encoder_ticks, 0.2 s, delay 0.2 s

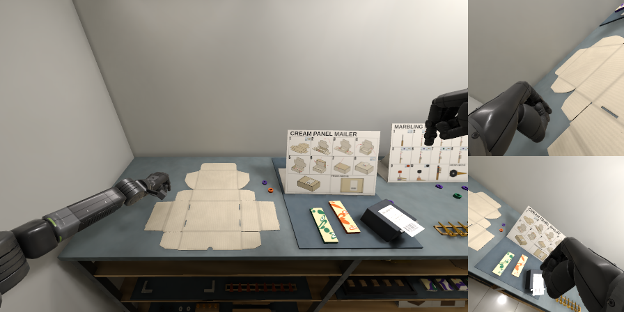R joints 82 71 -34 99 -101 104 -160, 419 -431 453, 0 1 -100, 100 0 0, 0, tips 21 44 80, 17 48 125, 6 43 74, -10 40 66, -22 39 60. L joints 61 46 -79 69 46 -19 33, 653 296 66, 33 -7 -94, -92 21 -34, 0, tips 21 -44 80, 17 -48 125, 6 -44 74, -10 -40 66, -22 -39 60. Torso joints 381. Base. Head 0 35. Camera 81 -1 650, 82 0 -57, 0 -100 0
2986,2857,1656,3178,897,3230,232,0,21,44,80,17,48,125,6,43,74,-10,40,66,-22,39,60,2741,2570,1148,2835,2574,1831,2420,0,21,-44,80,17,-48,125,6,-44,74,-10,-40,66,-22,-39,60,381,0,0,2048,2048,2445

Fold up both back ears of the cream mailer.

2950,2825,1661,3160,952,3201,318,0,21,44,80,17,48,124,6,43,74,-10,40,66,-22,39,60,2741,2570,1148,2835,2574,1831,2420,0,21,-44,80,17,-48,125,6,-44,74,-10,-40,66,-22,-39,60,381,0,0,2048,2048,2445
